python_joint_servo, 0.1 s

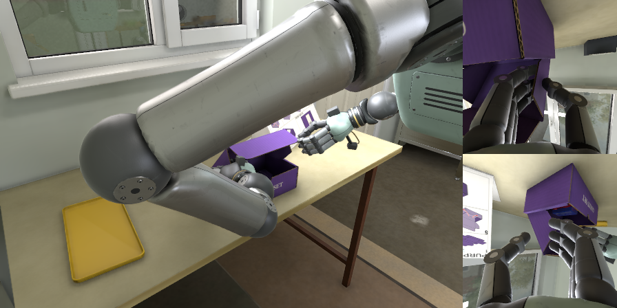R joints 76 49 -138 132 39 -44 -45, 449 -68 148, 68 51 -53, -68 71 -19, 31, tips 0 -26 145, 23 23 147, 0 23 147, -23 23 147. L joints 48 60 -121 119 59 -24 -53, 492 190 119, 89 -34 -31, 40 90 17, 0, tips 0 12 145, 23 -10 148, 0 -6 146, -23 -3 144. Torso joints 771. Base. Camera -101 609 544, 72 -52 -46, -60 -80 -2
right.servo_j([1.323, 0.860, -2.407, 2.310, 0.682, -0.763, -0.779])
right.gripper.move(0.031)
right.move_thumb(0.000, -0.026, 0.145)
right.move_index(0.023, 0.023, 0.147)
right.move_middle(0.000, 0.023, 0.147)
right.move_ring(-0.023, 0.023, 0.147)
left.servo_j([0.844, 1.052, -2.111, 2.077, 1.037, -0.423, -0.927])
left.gripper.move(0.000)
left.move_thumb(0.000, 0.012, 0.145)
left.move_index(0.023, -0.010, 0.148)
left.move_middle(0.000, -0.006, 0.146)
left.move_ring(-0.023, -0.003, 0.144)
torso.move(0.771)
base.move(0.000, 0.000, 0.000)

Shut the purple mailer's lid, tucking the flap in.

right.servo_j([1.625, 0.927, -2.421, 2.350, 0.155, -0.674, -0.359])
right.gripper.move(0.035)
right.move_thumb(0.000, -0.027, 0.145)
right.move_index(0.023, 0.025, 0.147)
right.move_middle(0.000, 0.026, 0.147)
right.move_ring(-0.023, 0.025, 0.147)
left.servo_j([0.849, 1.053, -2.111, 2.079, 1.028, -0.426, -0.930])
left.move_thumb(0.000, 0.006, 0.143)
left.move_index(0.023, 0.005, 0.140)
left.move_middle(0.000, -0.003, 0.145)
